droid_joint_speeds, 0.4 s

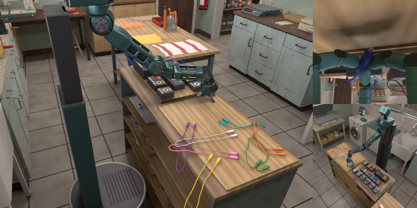R joints 19 43 44 23 -57 -153, 646 -53 917, 10 64 -76, -77 53 35, 11, tips 0 -18 136, 11 7 135, -9 5 136. Torso joints 761. Base. Camera -161 -1193 1717, 33 77 -54, 92 -39 1

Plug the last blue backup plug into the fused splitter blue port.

[0.04, 0.09, 0.07, 0.08, -0.28, -0.02, 1.00, 0.000, 0.000, 0.000, 0.000, 0.000, 0.000, -0.003, 0.000, -0.001, 0.000, 0.000, 0.000, 0.000]
